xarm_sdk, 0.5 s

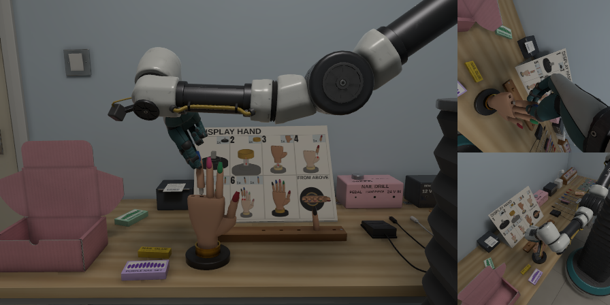R 547 -298 229, -43 -11 -89, 37 -93 -6, 7, tips 16 33 125, 24 54 125, 6 57 126, -10 40 63, -21 39 57. Base. Camera 362 423 387, 15 -97 -18, -99 -15 -2
arm.set_servo_cartesian([546.9, -297.5, 229.3, -175.9, 26.2, 23.5])
arm.set_gripper_position(66)
arm.move_thumb(15.7, 33.0, 124.7)
arm.move_index(23.6, 54.2, 124.7)
arm.move_middle(6.5, 56.6, 126.0)
arm.move_ring(-9.6, 40.1, 63.4)
arm.move_little(-21.1, 39.0, 57.2)
base.move(0.0, 0.0, 0.0)

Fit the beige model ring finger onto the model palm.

arm.set_servo_cartesian([546.2, -297.1, 225.1, -175.4, 25.9, 23.7])
arm.set_gripper_position(0)
arm.move_thumb(15.4, 36.6, 123.9)
arm.move_index(23.6, 54.1, 124.7)
arm.move_middle(6.3, 52.9, 124.5)
arm.move_ring(-9.7, 40.1, 63.3)
arm.move_little(-20.9, 39.0, 57.1)
base.move(0.2, 0.1, 0.0)
